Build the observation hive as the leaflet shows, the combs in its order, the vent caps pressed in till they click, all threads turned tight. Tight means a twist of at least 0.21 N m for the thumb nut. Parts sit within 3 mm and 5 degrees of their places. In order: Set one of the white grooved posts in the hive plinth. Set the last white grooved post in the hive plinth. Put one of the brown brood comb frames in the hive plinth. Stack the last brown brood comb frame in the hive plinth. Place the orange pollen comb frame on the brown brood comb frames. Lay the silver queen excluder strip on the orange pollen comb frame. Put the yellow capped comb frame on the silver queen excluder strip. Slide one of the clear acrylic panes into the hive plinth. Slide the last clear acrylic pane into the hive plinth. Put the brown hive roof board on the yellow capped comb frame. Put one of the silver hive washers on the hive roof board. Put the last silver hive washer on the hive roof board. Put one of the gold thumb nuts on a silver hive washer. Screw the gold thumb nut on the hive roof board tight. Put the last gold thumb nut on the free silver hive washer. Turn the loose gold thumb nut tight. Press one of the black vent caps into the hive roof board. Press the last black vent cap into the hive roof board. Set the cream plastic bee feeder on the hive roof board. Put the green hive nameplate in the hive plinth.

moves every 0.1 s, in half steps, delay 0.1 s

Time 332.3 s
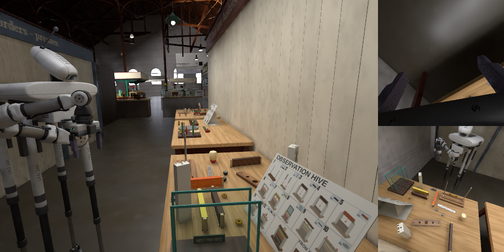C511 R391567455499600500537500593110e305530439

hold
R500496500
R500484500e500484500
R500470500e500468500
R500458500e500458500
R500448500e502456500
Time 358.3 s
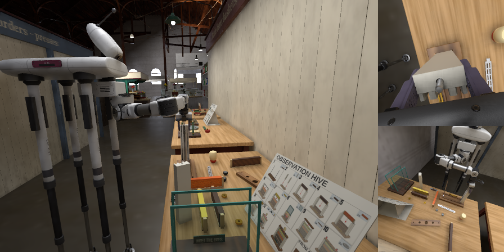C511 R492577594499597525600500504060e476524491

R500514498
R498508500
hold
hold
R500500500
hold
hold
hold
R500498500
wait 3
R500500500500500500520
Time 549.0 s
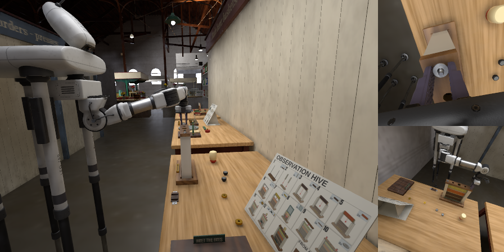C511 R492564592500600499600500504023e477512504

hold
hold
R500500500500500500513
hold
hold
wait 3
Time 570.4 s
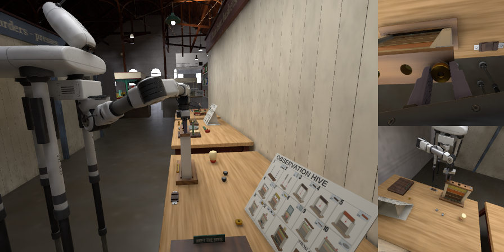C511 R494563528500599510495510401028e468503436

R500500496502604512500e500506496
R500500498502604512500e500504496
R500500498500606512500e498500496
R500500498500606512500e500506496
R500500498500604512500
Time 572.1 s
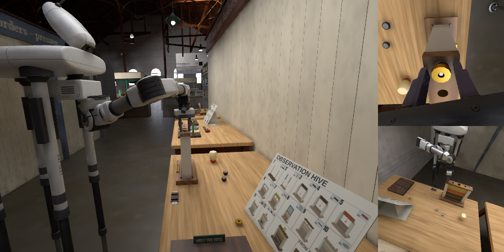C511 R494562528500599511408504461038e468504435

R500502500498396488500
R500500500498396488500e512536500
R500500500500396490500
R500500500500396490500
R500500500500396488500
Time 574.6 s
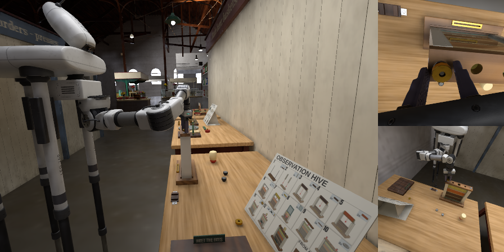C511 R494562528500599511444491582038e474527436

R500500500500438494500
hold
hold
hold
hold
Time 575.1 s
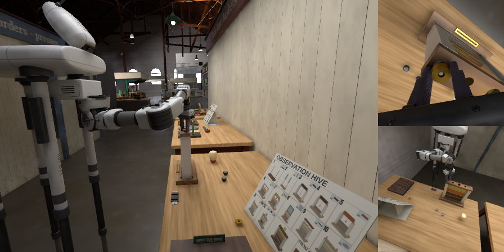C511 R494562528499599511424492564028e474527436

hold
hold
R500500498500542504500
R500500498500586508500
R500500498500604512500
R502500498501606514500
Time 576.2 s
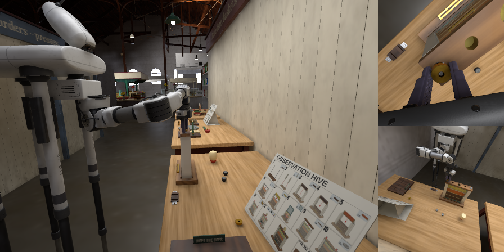C511 R494563528500599510549491587028e473520436

R502500496500608512500
R500500496500606512500
R500500496500606512500
R500500496500606512500
R500500496497606514500
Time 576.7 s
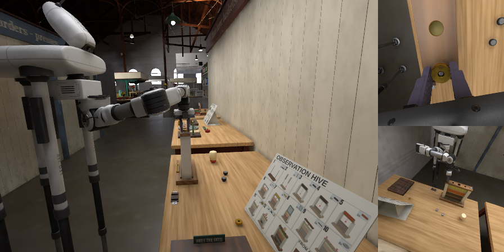C511 R494563528500599511600499507027e471513435

R500500496499606514500
R500500496499606514500
R500500496499606516500
R498500496501606516500e494486500
R500498496501606514500e496500494
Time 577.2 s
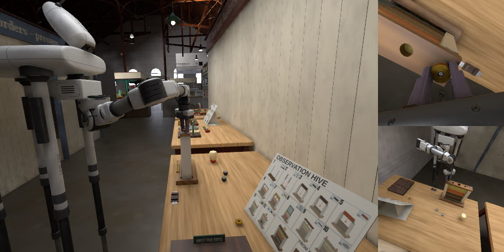C511 R494563528500600510553508416028e468503436

R500498496501606514500
R500498496501606514500e500506496
R500498496502606512500
R500498498502606512500e500504496
R500498498502608512500e500506496
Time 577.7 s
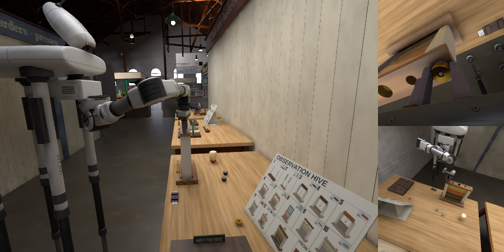C511 R494563528500599511468510406028e468503436

R500498496502606512500
R500500496500606512500e500504498
R500500496500606512500
R500500498500598512500e494484502
R500500498500562508500
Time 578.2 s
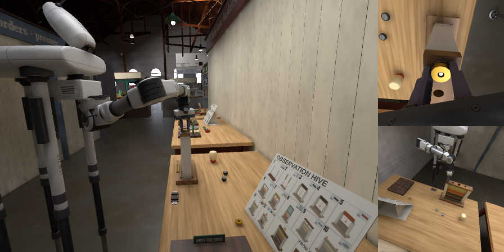C511 R494563528500599512404503474027e468503435

R500500498498524504500
hold
hold
R500498498500500502511
hold
hold
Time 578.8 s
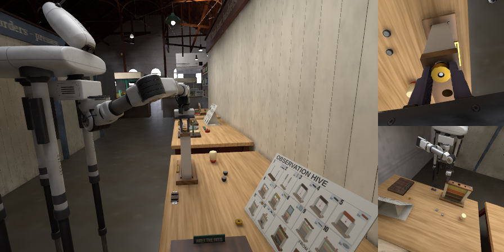C511 R494563528500599511400501492029e467501435

R500498498500492500500
R500500500500456496500
R498502500498416492500
R500502500498398490500
R500500500500396488500e512538496
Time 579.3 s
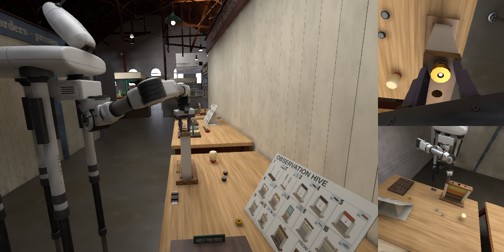C511 R494563528499599511412504452038e468504435

R500500500500396488500
R500500500500396488500
R500500500500396488500
R500500500500396488500e510532504
R500500500500396488500
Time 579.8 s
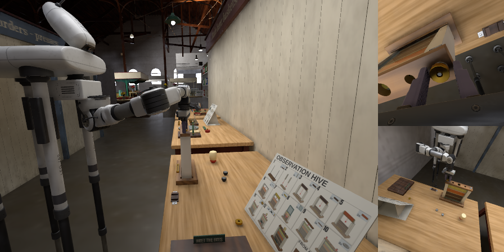C511 R494563528499599511501511401038e471514435

R500500500498396488500
R498502500498396488500
R500500502500396488500
R500500500500396490500e506526502
R500500500500396490500
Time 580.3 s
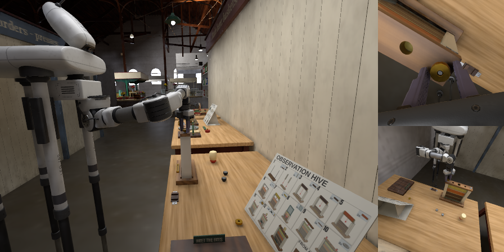C511 R494563528499599510584506445038e473521435

R500502500500396488500
R500500500500396488500
R500500500500396488500e504524502
R500500500500396488500
R500500500500396488500
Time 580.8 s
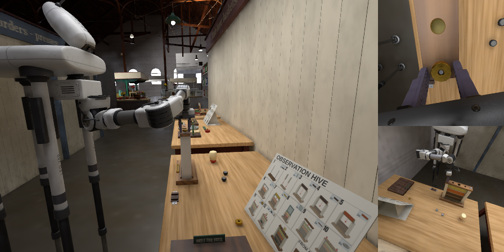C511 R494563528500599511592496539038e474527436

R500500500498396488500
R500500500498396488500
R500500502500396488500e498490498
R500500500500396490500
R500500500500396490500
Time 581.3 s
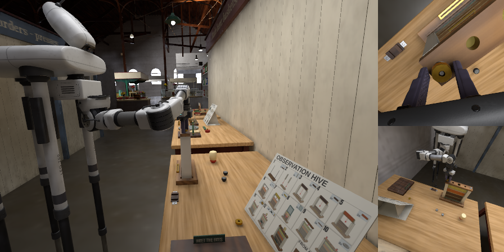C511 R494563528500599511529489595038e474528436

R500502500500396488500
R500500500500396488500e500502500
R500498500498396488500e496478494
R500500500498404488462
R500500500500440494500
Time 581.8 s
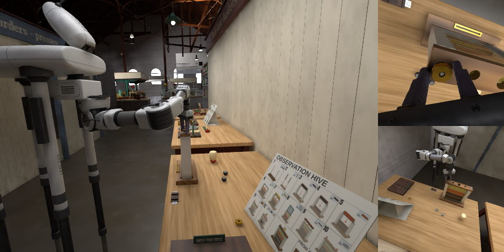C511 R494563528500599511437492577038e474527436

R500500500500478498500
hold
hold
hold
hold
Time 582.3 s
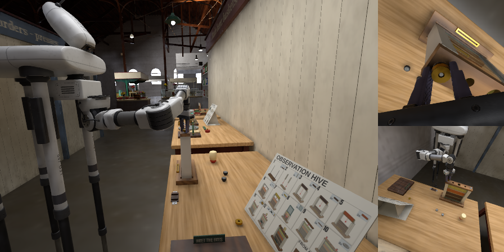C511 R494563528500599511424493564027e474527436

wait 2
R502500500500544506500
R502500500500586510500
R502500498502604512500
R502500498502606512500
R502500498502606512500
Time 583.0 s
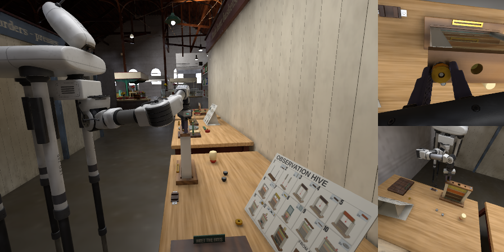C511 R494563528500600510484490598028e473523436

R502500498502606512500
R502500498502606512500
R502500496502606512500
R502500496502606512500
R502500496500606510500
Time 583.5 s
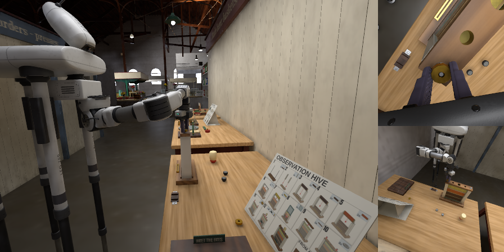C511 R494563528499599511573493568028e472517435

R502500496500606510500
R500500496500606512500
R500500494500606512500
R500500494499606514500
R500500494499606514500
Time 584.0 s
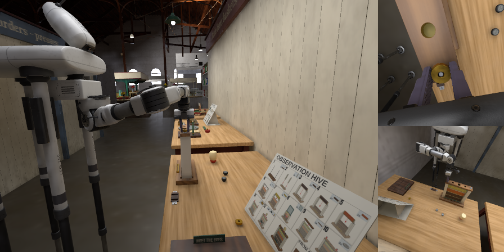C511 R494563528501599511598502478027e470510435

R498500496499606516500
R498500496499606516500
R498498496501606516500e494484500
R498498496501606514500e498498498
R498498496501606514500e498500498
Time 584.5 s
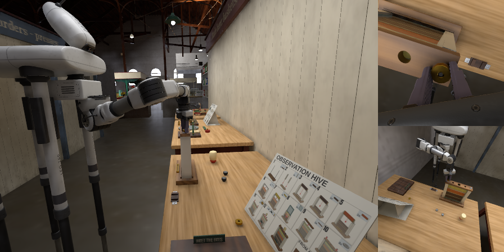C511 R494563528500599510545509411028e468503436

R498498496501606514500e500508496
R498498496501606514500
R498498496502606512500e498500496
R500498498502606512500e500506496
R500498498501606514500
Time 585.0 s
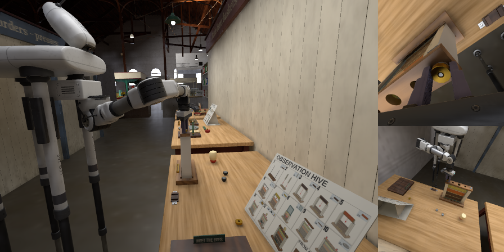C511 R494563528500599511442509419028e468504435

R500500498500606512500e500500498
R500500498500606512500e500502498
R500500498500598512500
R500500498500562508500
hold
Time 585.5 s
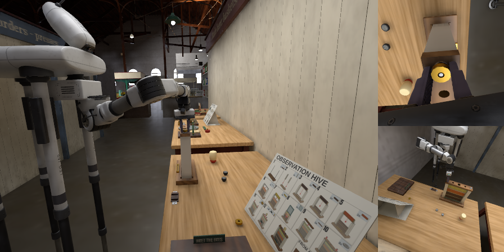C511 R494563528500599511400501490027e467501435

hold
R500498498500500502500
R500498498500500502511
hold
hold
hold
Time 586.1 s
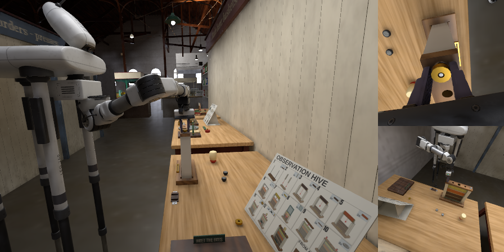C511 R494563528500599511400501492035e467500435

R500502500500492500500
R500502500498456496500
R498500500498418490500e512532498
R498500502500398488500
R500500500500396490500
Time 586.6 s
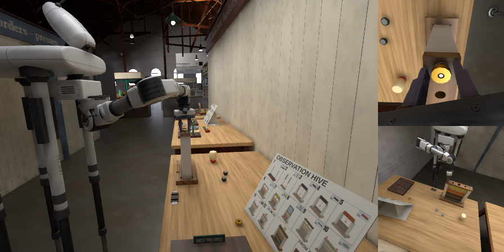C511 R494563528500599511408504462038e468504435

R502500500500396490500
R500500500500396488500
R500500500500396488500
R500500500500396488500e510534502
R500502500500396488500
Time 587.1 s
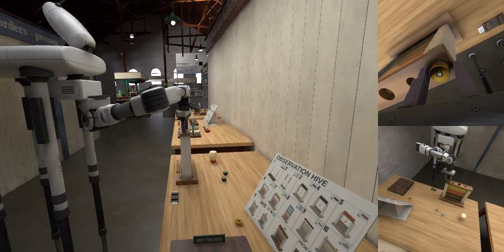C511 R494563528499599511491511401038e471514435

R500500500500396488500
R500500500498396488500
R500500500500396488500
R500500500500396488500
R500500500500396488500e506526504
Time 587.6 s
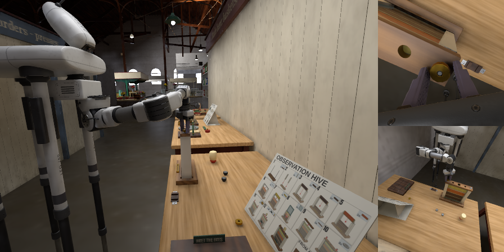C511 R494563528499599511571508430038e472519435

R500500500500396488500
R500500500500396488500
R500502500498396488500
R500502500498396488500
R500500500500396490500e504522504
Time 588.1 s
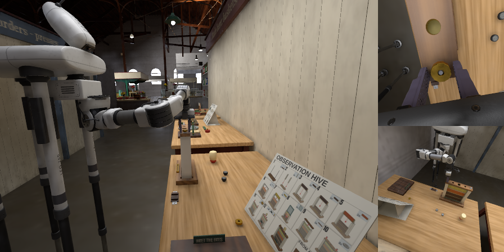C511 R494563528500599510596497529038e474526436

R500500500500396490500
R500500500500396488500
R500500502500396488500e498488498
R500500500498396488500
R500500500498396488500
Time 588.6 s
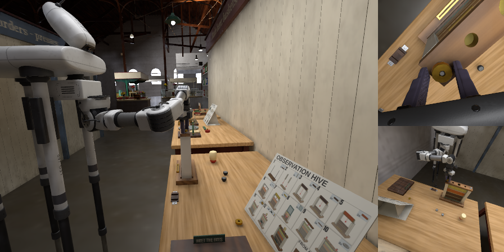C511 R494563528500599511529490595038e474527436

R498500500500396490500
R500500500500396490500
R500500500500396488500
R500500500500402488462
R500500500500440494500
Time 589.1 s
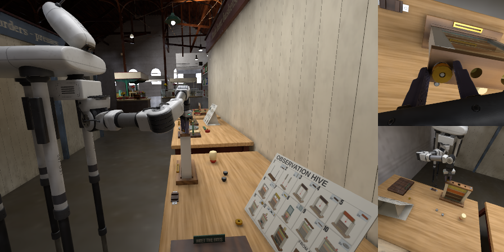C511 R494563528500599511437491577038e474531437

R500500500500478498500
hold
hold
hold
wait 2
R502500500500544504500e494460494
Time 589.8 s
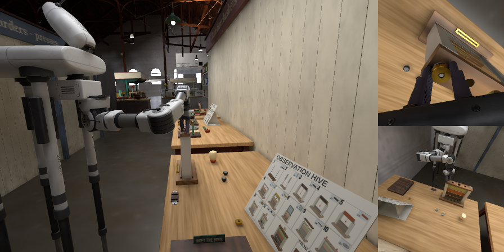C511 R494563528500599511424492564027e475531437

R502500500500588510500
R502500498500604512500
R502500498501606514500
R502500498502606512500
R502500498502606512500
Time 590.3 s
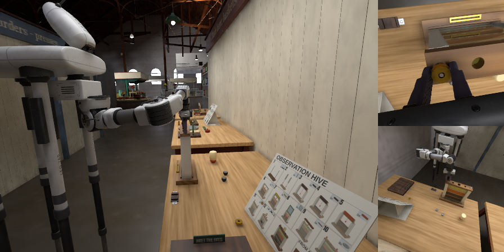C511 R494563528500599510503490599028e473522436

R502500498502606512500
R502500496502606512500
R502500496502606512500
R502500496500606512500
R502500496500606512500
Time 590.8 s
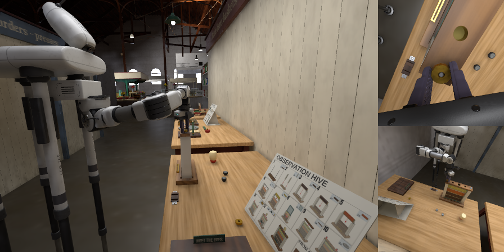C511 R494563528499599511579494561028e472517435

R500500494498608512500e494478498
R500500494498608512500
R500500494497606514500
R500500494499606514500
R500500496499606514500
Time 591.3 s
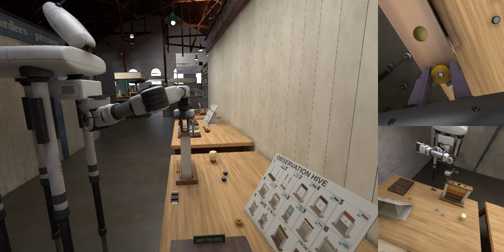C511 R494564528501599511595503468027e470511435

R498500496499606514500
R498498496501606516500
R498498496501606516500e492482498
R498498496501606514500e498498498
R498498496502606512500e502512496
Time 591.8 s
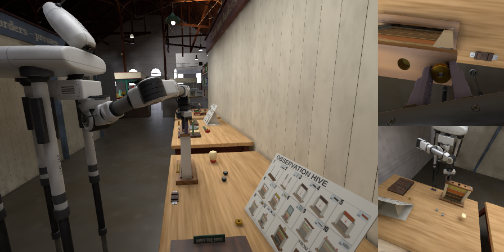C511 R494564528500599510526510404028e468503436

R498498496502606512500
R498498496501606514500e498500496
R498498498501606514500e500506496
R498498498502606512500e498500498
R500498498500606512500e502508498
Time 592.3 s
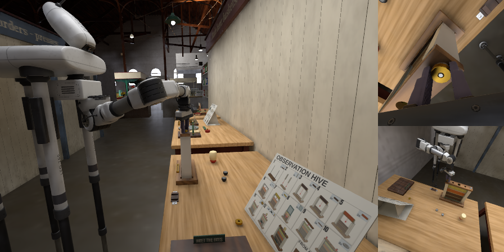C511 R494564528500599511427507432028e468503435

R500498498500606512500
R500500498500598512500
R500500498500562508500
hold
R500500498500504502500
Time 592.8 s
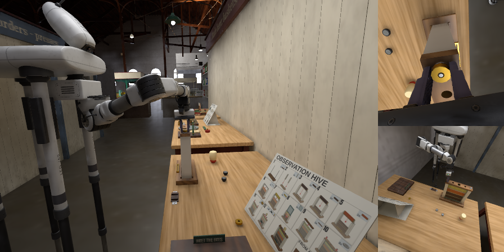C511 R494564528500599511400501492027e467500436

hold
R500500498500500502511
hold
hold
hold
R498500500500492500500
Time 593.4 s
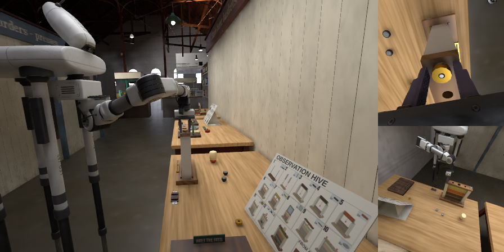C511 R494564528500599511400501492038e467500435

R498500500500456496500
R500500500500418492500e512534496
R500500500500398488500
R500500500498396488500
R500500500498396488500
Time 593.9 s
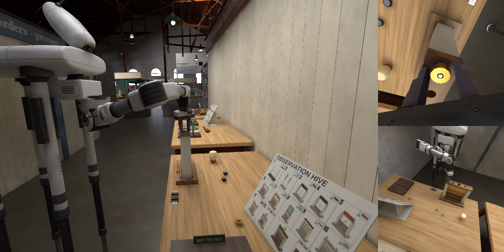C511 R494564528499599511423507436038e469506435

R500500502500396488500
R500500500500396488500e510536500
R500500500500396488500
R500502500500396488500
R500500500500396488500
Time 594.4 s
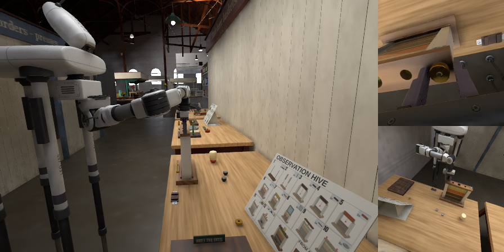C511 R494564528500599511520511403038e471516435

R500500500498396488500
R500500500498396488500
R500500502500396490500e508528506
R500500500500396490500
R500502500500396488500
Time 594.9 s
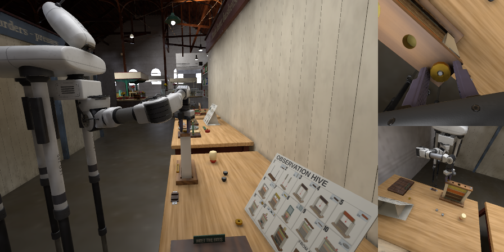C511 R494564528499599511589506454038e473521435

R500500500500396488500
R500500500500396488500
R500500500500396488500
R500500500498396488500e504524502
R500500500498404490462
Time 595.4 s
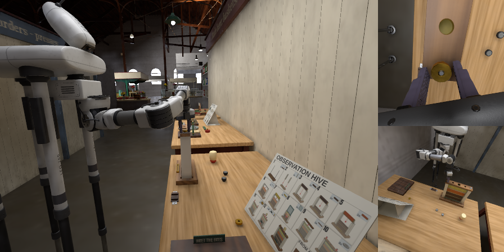C511 R494564528500599511583494556038e474527436

R500500500500440494500
R500500500500478498500
hold
hold
hold
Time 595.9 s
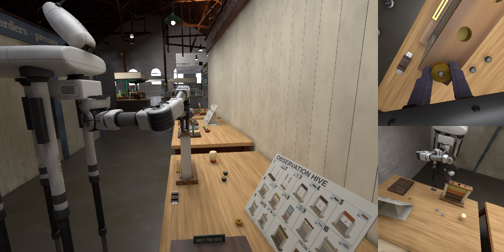C511 R494563528500599510565492576028e474529437

hold
hold
R498500498500512502500
R498502498500524502500
R498502498500532504500
R498500498500538504500
